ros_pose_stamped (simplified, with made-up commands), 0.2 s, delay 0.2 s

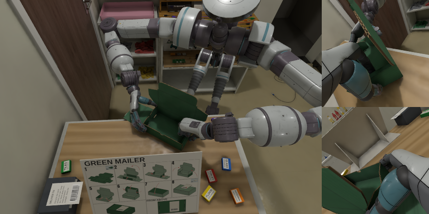R 629 -170 53, 8 93 -37, 99 -11 -7, 119, tips 20 -13 150, 30 136 148, 6 138 148. L 658 20 48, -2 -8 -100, 11 99 -8, 8, tips 22 -37 153, 24 -73 152, 9 -57 78. Base. Camera 1091 73 818, -56 -24 -79, -40 91 1
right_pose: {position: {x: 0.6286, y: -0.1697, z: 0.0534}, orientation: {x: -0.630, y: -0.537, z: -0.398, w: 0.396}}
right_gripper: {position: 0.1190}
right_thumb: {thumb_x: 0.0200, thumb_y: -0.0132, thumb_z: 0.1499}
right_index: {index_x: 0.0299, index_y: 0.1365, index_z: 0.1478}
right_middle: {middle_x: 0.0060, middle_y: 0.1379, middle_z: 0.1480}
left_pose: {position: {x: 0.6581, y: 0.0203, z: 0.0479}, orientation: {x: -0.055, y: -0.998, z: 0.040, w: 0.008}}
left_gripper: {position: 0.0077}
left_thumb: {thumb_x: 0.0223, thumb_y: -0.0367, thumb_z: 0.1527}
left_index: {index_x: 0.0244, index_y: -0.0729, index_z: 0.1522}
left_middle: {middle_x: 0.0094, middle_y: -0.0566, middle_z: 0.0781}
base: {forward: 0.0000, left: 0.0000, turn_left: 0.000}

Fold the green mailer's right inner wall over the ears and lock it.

right_pose: {position: {x: 0.6286, y: -0.1691, z: 0.0532}, orientation: {x: -0.630, y: -0.536, z: -0.397, w: 0.397}}
right_gripper: {position: 0.1149}
right_thumb: {thumb_x: 0.0212, thumb_y: -0.0004, thumb_z: 0.1528}
right_index: {index_x: 0.0289, index_y: 0.1259, index_z: 0.1510}
right_middle: {middle_x: 0.0060, middle_y: 0.1332, middle_z: 0.1491}
left_pose: {position: {x: 0.6575, y: 0.0220, z: 0.0530}, orientation: {x: -0.066, y: -0.997, z: 0.044, w: 0.010}}
left_gripper: {position: 0.0091}
left_thumb: {thumb_x: 0.0217, thumb_y: -0.0401, thumb_z: 0.1526}
left_index: {index_x: 0.0232, index_y: -0.0777, index_z: 0.1541}
left_middle: {middle_x: 0.0082, middle_y: -0.0546, middle_z: 0.0931}
